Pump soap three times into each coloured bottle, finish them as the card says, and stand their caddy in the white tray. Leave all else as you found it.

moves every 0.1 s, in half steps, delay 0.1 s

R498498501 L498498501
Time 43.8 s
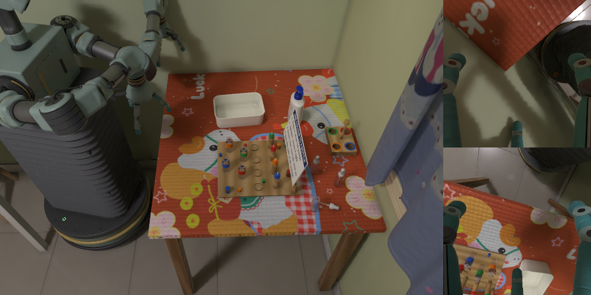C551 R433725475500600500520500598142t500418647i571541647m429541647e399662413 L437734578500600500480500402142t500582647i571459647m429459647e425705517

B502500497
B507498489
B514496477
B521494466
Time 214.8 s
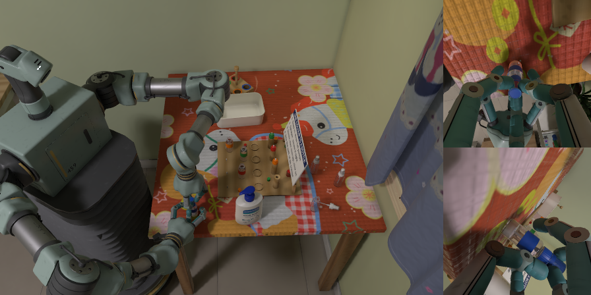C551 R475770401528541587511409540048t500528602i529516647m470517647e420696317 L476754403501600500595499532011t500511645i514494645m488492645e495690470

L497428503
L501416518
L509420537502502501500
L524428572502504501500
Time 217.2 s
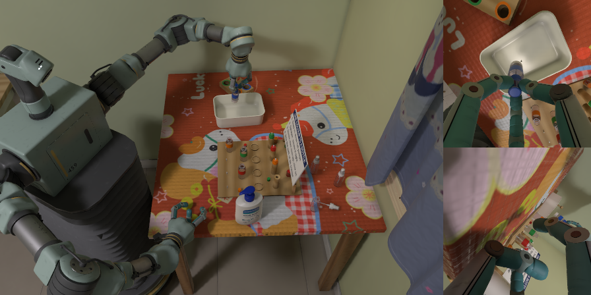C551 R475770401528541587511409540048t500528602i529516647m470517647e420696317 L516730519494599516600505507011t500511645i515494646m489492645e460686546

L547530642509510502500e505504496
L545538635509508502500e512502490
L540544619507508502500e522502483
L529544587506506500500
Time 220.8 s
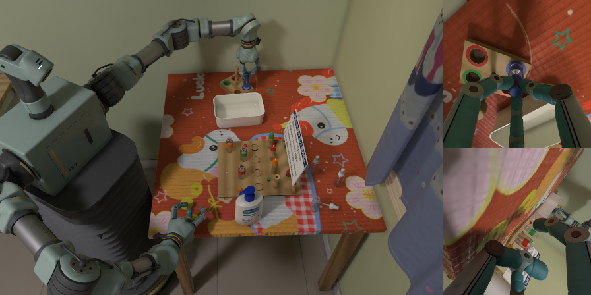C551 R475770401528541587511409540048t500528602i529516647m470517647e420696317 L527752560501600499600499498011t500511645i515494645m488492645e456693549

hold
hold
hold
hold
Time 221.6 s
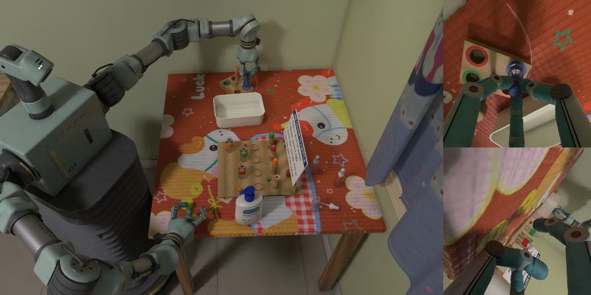C551 R475770401528541587511409540048t500528602i529516647m470517647e420696317 L527752560501600500600499498011t500511645i515494645m488492645e456693549

R521458487492522500500
R544426474490540501500
R560402463492554500500
R562378450494564502500 Li471514479m525515482
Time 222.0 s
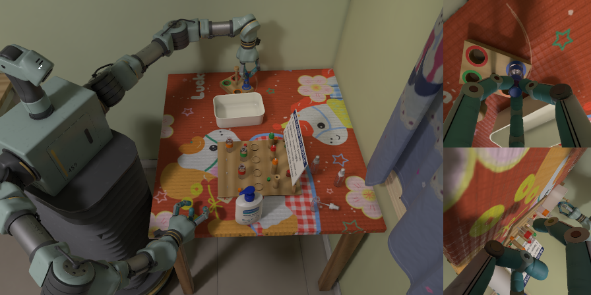C551 R480763398541545580518411541048t500528602i529516647m470517647e415692312 L527752560501600500600499498011t500511645i515494645m488492645e456693549

R551366441497564505500
R532356432500562508500e437504452
R516352428502558508500e447474464
R500350425505552503500
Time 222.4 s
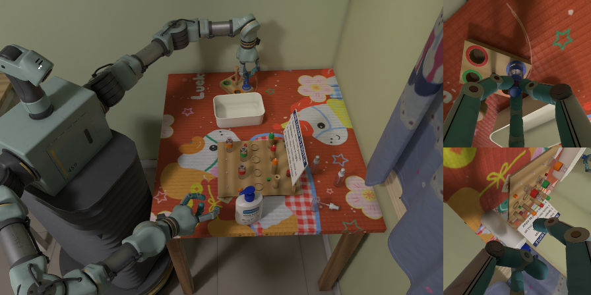C551 R489744390562547562532412535048t500528602i529517647m470517647e405694305 L527752560501600500600499498011t500511645i515494645m488492645e456693549

R488354424506546498500
R479358425506542494500
R477370432505538490500
R481396445503528489500
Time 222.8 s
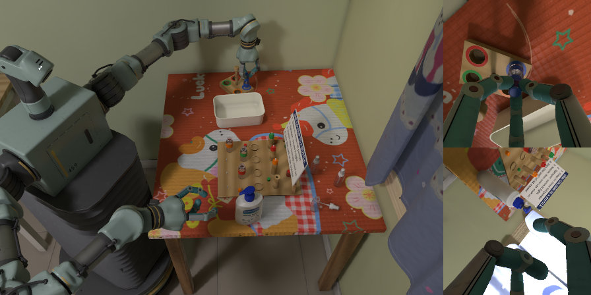C551 R489716375579546541541411520048t500528602i529517647m470517647e393684298 L527752560501600499600499498011t500511645i515494645m488492645e456694549

R486424460503520489500
R491456478
hold
hold
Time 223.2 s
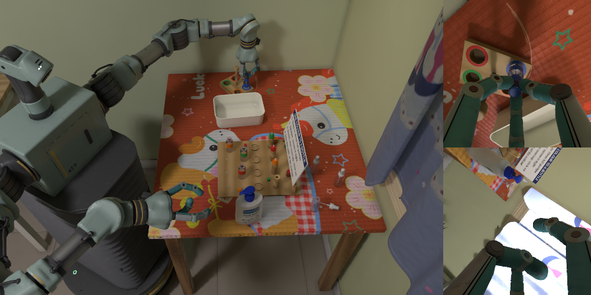C551 R487704368585540532538409514048t500528602i529517647m470517647e389680297 L527752560501600500600499498011t500511645i515494645m488492645e456693549

hold
hold
hold
hold
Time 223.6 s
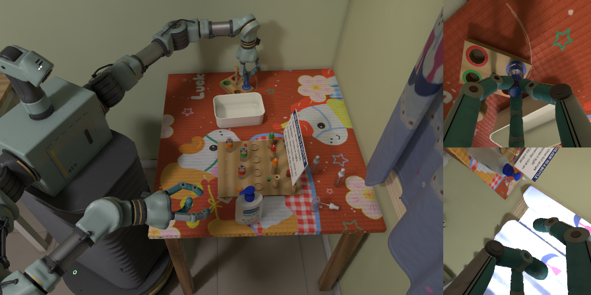C551 R487704368586540532538408514048t500528602i529517647m470517647e389680297 L527752560501600500600499498011t500511645i515494645m488492645e456693549

hold
R496498499
Lt500481489m525516482
hold
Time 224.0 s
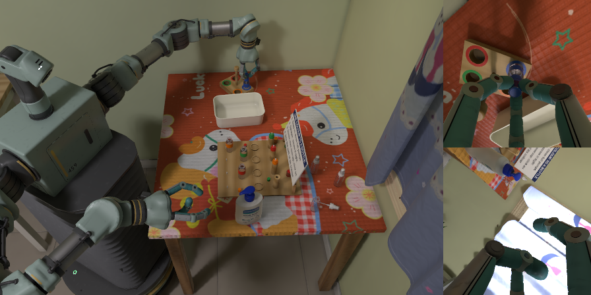C551 R487704368586540532538408514048t500528602i529517647m470517647e389680297 L527752560501600500600499498011t500511645i515494645m488492645e456694549

hold
R500500506510504505500 Lt500485492i477511485m519513487
R502506514524508510500 Lt500495497i492504496m507505496
R509516529541512519500 Lt500501500i501500500m500499500
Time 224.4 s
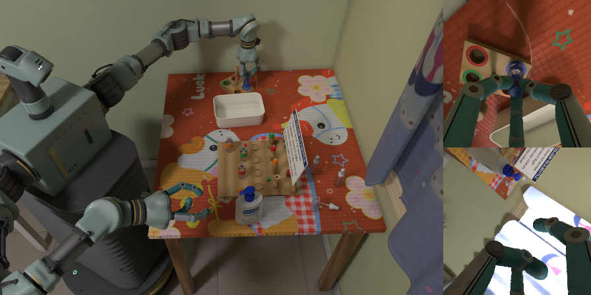C551 R487704368585541533539409511048t500528602i529517647m470517647e390681297 L527752560501600500600499498012t500512646i515494645m488492645e456694549

R514522538558518524500 L498494499t500502500i502499500m498499500
R516526545568522532500 L498478499t500502500i502498500m497498500
R517528549573524534500 L496456499t500503500i503498500m497498500
R516526547574524536500 L496436499t500509500i505495500m494497500
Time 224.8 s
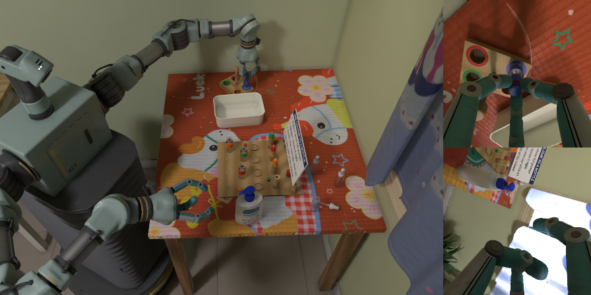C551 R489708375583542537552418477048t500528602i529517647m470517647e397691299 L527751560501600500600499498018t500515646i517493646m486490645e456693549

R516526545574524538500 L496426499i503496501m495498501
R513524544574526538500 L496430499
R513522544573526541500 L496440499m498500501
R512520540571528541500 L496462499
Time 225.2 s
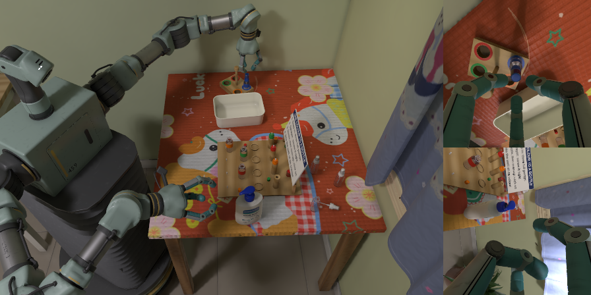C551 R492713383579543544561450439048t500528602i529517647m470517647e403703304 L527740560501600499600499498030t500523646i521489647m481488646e457691548

R512518540570526544500 L496478499
R510520541570526544500 Lm499500500
R511520543570528544500
R511522543568528546500
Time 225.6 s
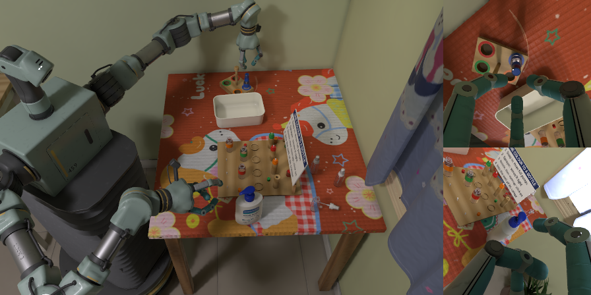C551 R494716390576543549558490419048t500528602i529517647m470517647e408711308 L527736560501600499600499498031t500523646i521489647m480488647e458690548

R511520545568528546500
R512520547567528549500
R511522549565528549500
R511522549566528551500
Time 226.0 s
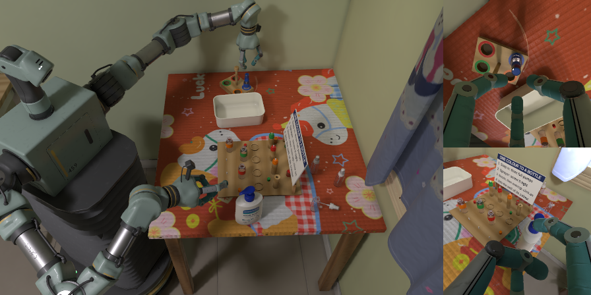C551 R497721399571543555537543418048t500528602i529517647m470517647e414724318 L527736560501600500600499498031t500523646i521489647m479488647e458690548

R511522549564528552500
R511520549564528552500
R509520550562530552500
R509520550562530554500
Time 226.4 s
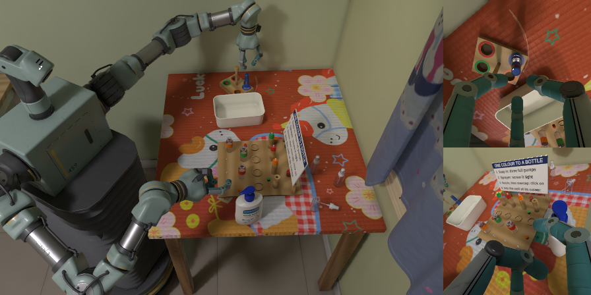C551 R499725407567543560506578437048t500528602i529517647m470517647e417735328 L527736560501600500600499498031t500523646i521489647m479488647e458690548

R509520550561528555500
R509518550559528557500
R507520550559528557500
R507520550557530558500
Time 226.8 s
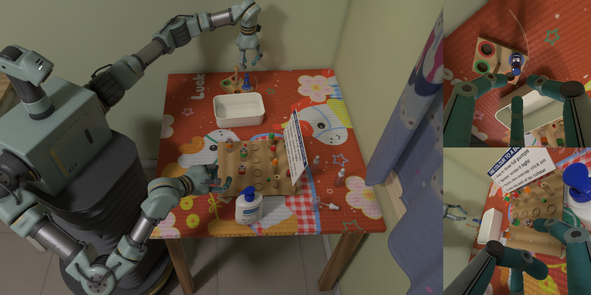C551 R501728415564543564474590466048t500528602i529517647m470517647e419741337 L527736560501600500600499498031t500523646i521489647m479488647e458690548

R507520550557530558500
R505518551555530558500
R505520551556530560500
R505520551554530561500e505520565
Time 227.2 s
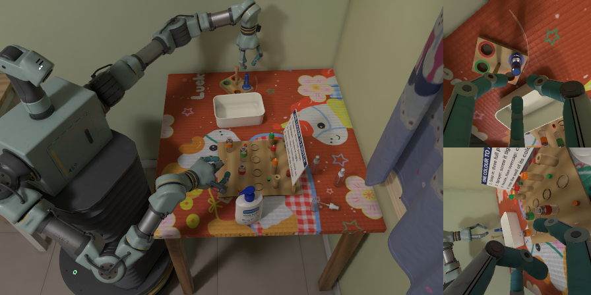C551 R502733425560542568437577507048t500528602i529517647m470517647e421750353 L527736560501600500600499498031t500523646i521489647m479488647e458690548

R506520553555530563500e507506544
R505518551552530562500e510496526
R503520551553530563500e513492521
R503520551551530564500e512492519
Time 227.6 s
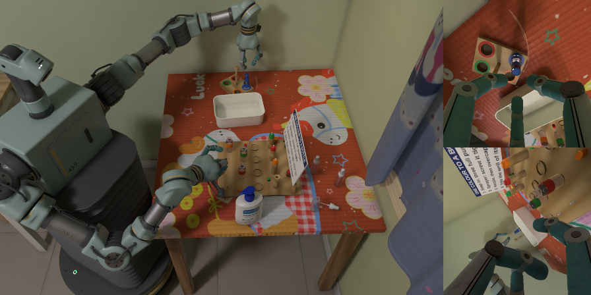C551 R504736433557542571420548536048t500528602i529517647m470517647e421751358 L527736560501600500600499498031t500523646i521489647m479488647e457690548

R503518551551530564500e514490519
R502518554551530564500e513492523
R502518554549530567500e511494530
R501520552549530567500e510494533
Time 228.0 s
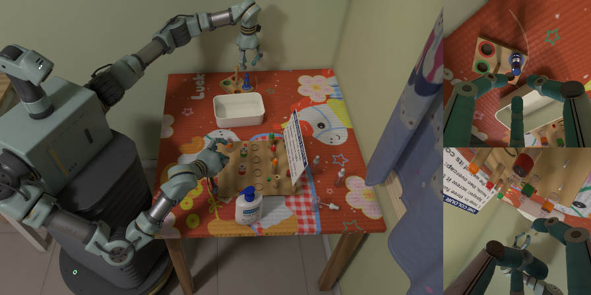C551 R504740443553541574420496560048t500528602i529517647m470517647e424749363 L527736560501600500600499498031t500523646i521489647m479488647e457690548

R501518552548530567500e511492530
R499520552548530567500e514488525
R499518552546530568500e514486525
R499518552546530568500e516484526
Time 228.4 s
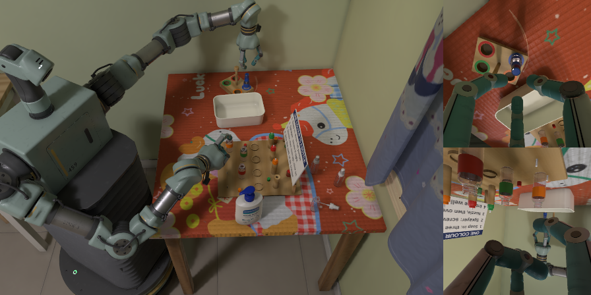C551 R505744452550541576442450565048t500528602i529517647m470517647e425748367 L527736560501600500600499498031t500523646i521489647m479488647e457690548

R499518552544530568500e514484527
R499520552544532570500e511490536
R498522555542532571500e508494541
R498524549541530567500e501506550
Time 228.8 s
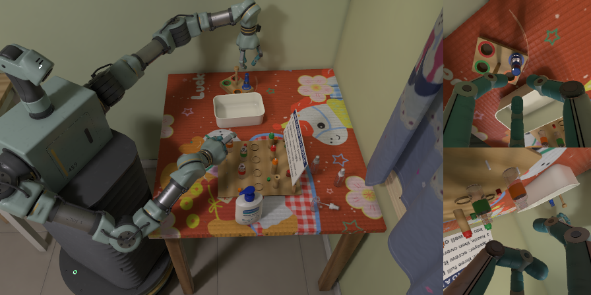C551 R505748461547541578481418555048t500528602i529517647m470517647e427746372 L527736560501600500600499498031t500523646i521489647m479488647e457690548

R496524541537526560500e499508544
R497516524525518542500e497506530
R497506511e501500516
R499500502504504507500e502498508
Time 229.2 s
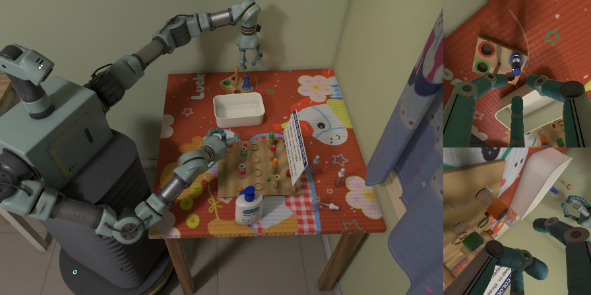C551 R505752468545541579514409539048t500528602i529517647m470517647e427748377 L527736560501600499600499498031t500523646i521489647m479488647e457690548

hold
hold
R496496499
hold
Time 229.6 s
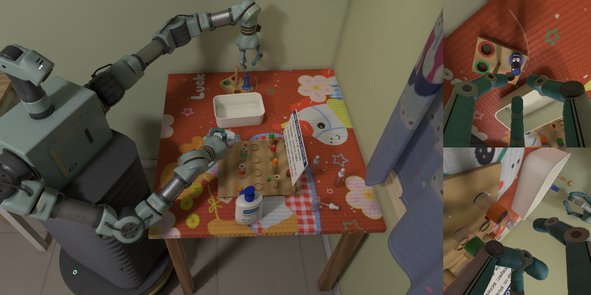C551 R505752468545541579518409537048t500528602i529517647m470517647e427748377 L527736560501600500600499498031t500523646i521489647m479488647e457690548

hold
R497508503501500504500e501496504 L498496499
R496518507504502505500e502496501 L497498497500502500500
R496518507e502496501
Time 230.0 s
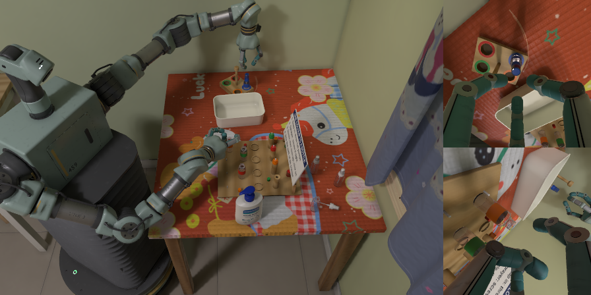C551 R505753468545541579518409537048t500528602i529517647m470517647e427748377 L527736560501600499600499498031t500523646i521489647m479488647e458690548

hold
R498500499 L496496499
hold
hold
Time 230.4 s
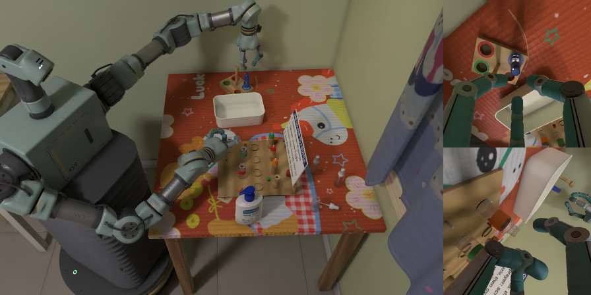C551 R505755469545541580520409535048t500528602i529517647m470517647e427747377 L527737560501600499600499497031t500523646i521489647m479488647e458690548

hold
hold
hold
hold
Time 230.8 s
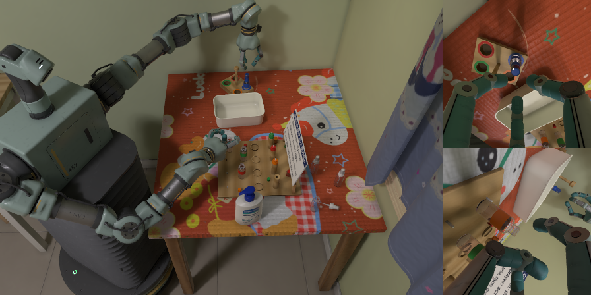C551 R505755469545541580520409535048t500528602i529517647m470517647e427747377 L527737560501600499600499497031t500523646i521489647m479488647e458690548

R498496499
hold
hold
R496516499
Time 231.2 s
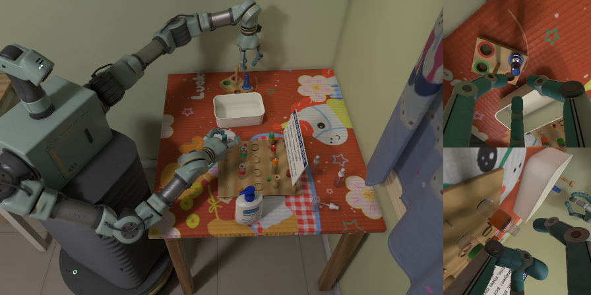C551 R505755469545541580520409535048t500528602i529517647m470517647e427747377 L527737560501600499600499497031t500523646i521489647m479488647e458690548

R496538499
R496558499e490516507
R496562501e492510502
R498554499
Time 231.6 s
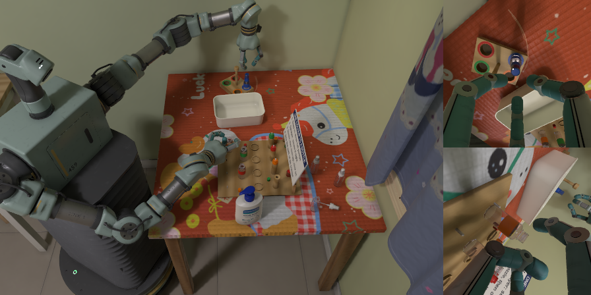C551 R505761469545541580520409536048t500528602i529517647m470517647e425749377 L527737560501600499600499497031t500523646i521489647m479488647e458690548

R498542499
R498524499
hold
hold
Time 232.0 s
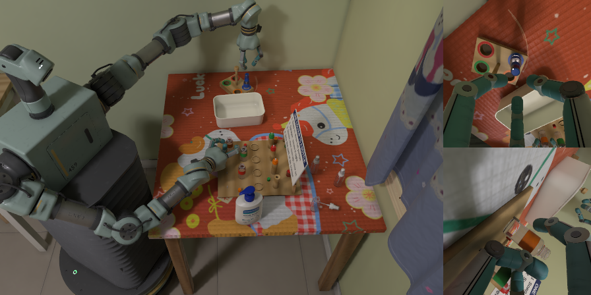C551 R505769469545541580520409535048t500528602i529517647m470517647e424751378 L527737560501600499600499497031t500523646i521489647m479488647e458690548

hold
hold
Ri491495500m508495500
Ri488493502m512494502
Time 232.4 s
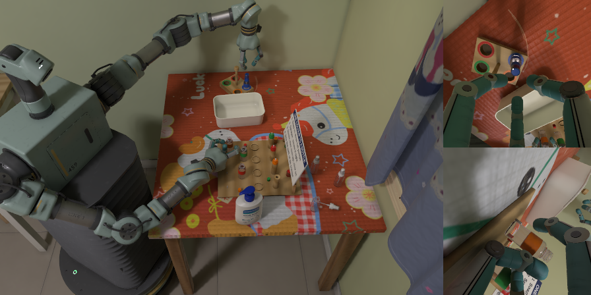C551 R505769469545541580520409535048t500528602i529517647m470517647e424751378 L527737560501600499600499497031t500523646i521489647m479488647e458690548

Ri488493502m512493502
Ri486492499m513493500
Ri485492497m515491498
Ri482491495m516491497
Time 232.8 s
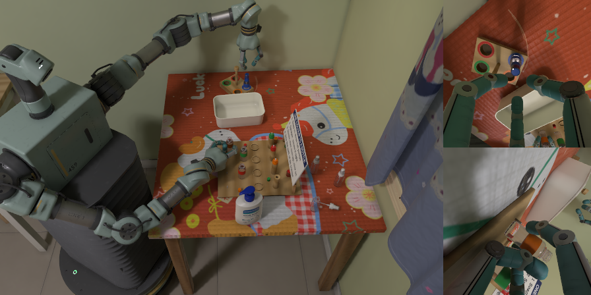C551 R505769469545541580520409535032t500528602i519510649m480511650e424751378 L527737560501600499600499497031t500523646i521489647m479488647e458690548

Ri480492494m519492495
Rm520493493
Ri482495493
hold
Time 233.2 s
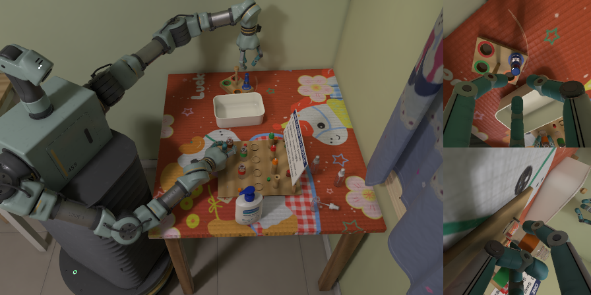C551 R505769469545540580519408535030t500528602i518507651m480508652e424751377 L527736560501600499600499497031t500523646i521489647m479488647e458690548

Rm520494493
hold
hold
R496484495499500502500 L497494476500494500500t500496501i495502500m504502500
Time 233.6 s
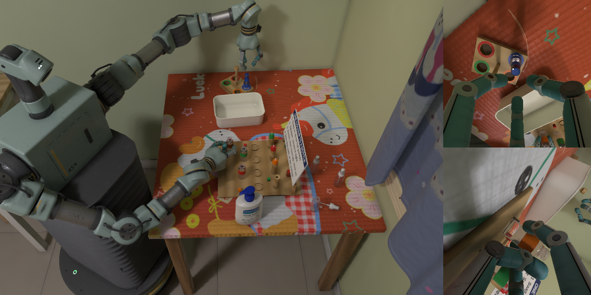C551 R505769469545540580519408535030t500528602i518507651m480508652e424751377 L527737560501600499600499497031t500523646i521489647m479488647e458690548

R495464485497502505500 L494490447500486500500
R489446451494508514500 L492486406500476500500i495503500m504502500
R482440412490514522500 L491480373500470500500t500495500i495503500m504502500
R475444376487518527500 L490478349500464500500t500494500i495503500m504502500
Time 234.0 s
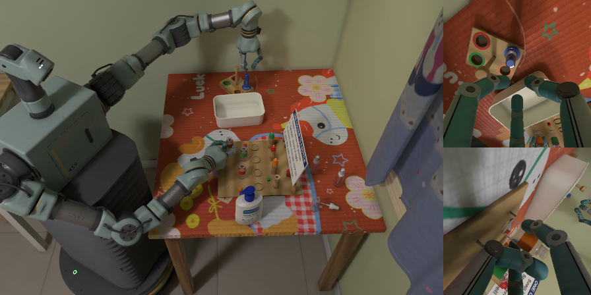C551 R505765467545543579523410536029t500528602i518505651m481506652e425750374 L527736553501600500600499504023t500520647i517490647m483490647e457690548

R471452356487518527500e504458382 L489476338500460500500t500494500i495503500m504503500
R471458348485518527500 L490478336500458500500t500494500i495503500m505503500e531468472
R470462346484518530500 L490478336498458501500t500494500i495503500m505503500
R470462346480518531500 L490478336498458501500t500494500i495503500m505502500
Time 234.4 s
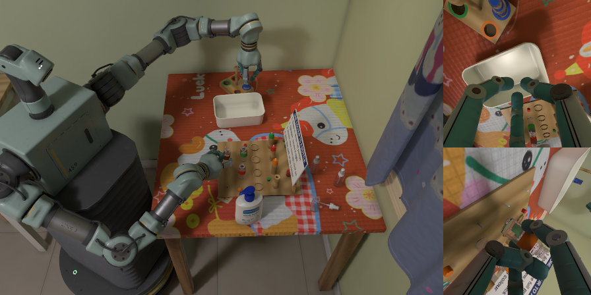C551 R500756440545557569543419540029t500528602i518505651m481506652e425741350 L526732523501600501596499528010t500512647i511494647m488493647e461686545

R468464347480518531500 L490478336498458501500t500494500i494503500m505503500
R470462346480518531500 L492480335498458501500t500494500m505503500
R469464344480516529500 L491478333498458501500i496502499m505503499
R474462345479516527500 L491478333498458501500t500496498i495503497m503502498
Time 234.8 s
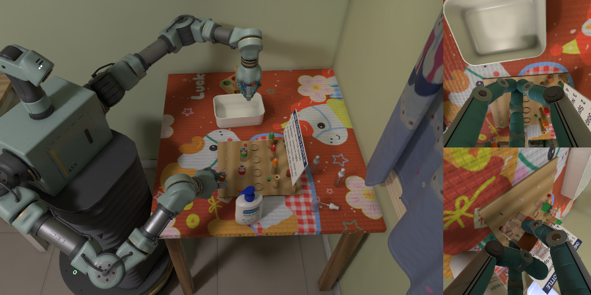C551 R495751414540572556561433542029t500528602i518505651m481506652e423729332 L525729495501600501586499551000t500507648i507495648m492495648e471680535

R482464351479514527500 L489478334498458501500t500495497i493505496m505503497
R509468386480514525500 L489478334498458501500t500495497
R537474428484512522500 L490480336498458499500t500494497i493505496m506504497
R551484474488508514500 L492480335498458499500
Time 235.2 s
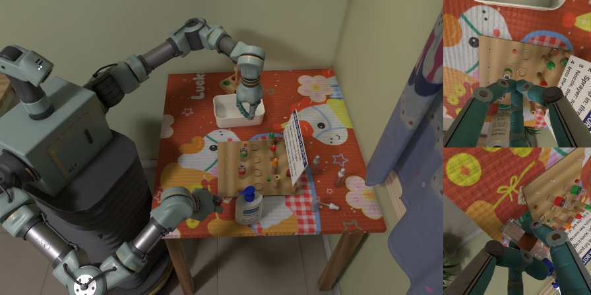C551 R493746392533583545572447544029t500528602i518505651m481506652e421719324 L524726470500600501574499568000t500506647i506496648m493495647e479677523

R550492499 L492480337500458500500
R532496509 L492478335500458500500
L489478334500458500500
L489478332498460499500t500495497i493504496
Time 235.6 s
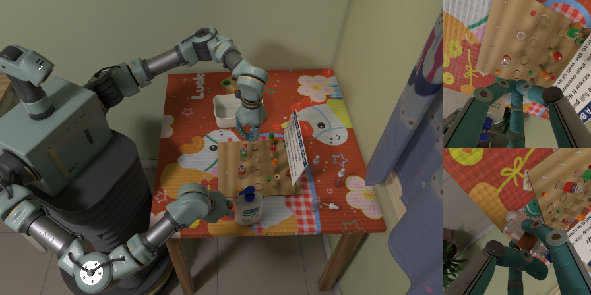C551 R502745389529587540577454544029t500528602i518505651m481506652e427712329 L524723442500600501555499584000t500506647i506496648m493496647e488673502

R498498501 L489480334498462499500
L492484342499464498500
L491492354500466500500i494504496
L493506387500472500500
